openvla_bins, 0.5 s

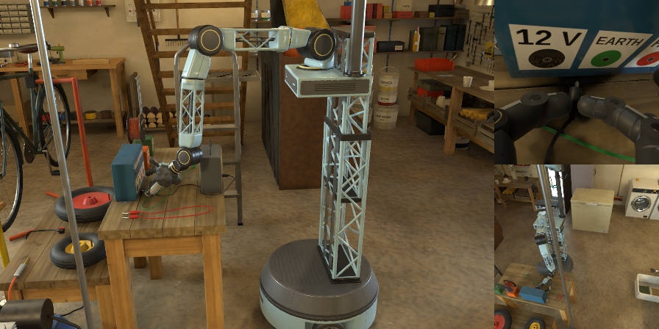R -431 109 1996, -71 52 47, 13 -56 82, 5, tips 0 -17 160, 30 92 177, 0 11 161, -30 92 178. Base. Camera 833, -2 -93 -36

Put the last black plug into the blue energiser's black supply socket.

128 131 129 127 129 129 0 128 130 127 128 131 127 128 126 126 128 131 127 128 128 128
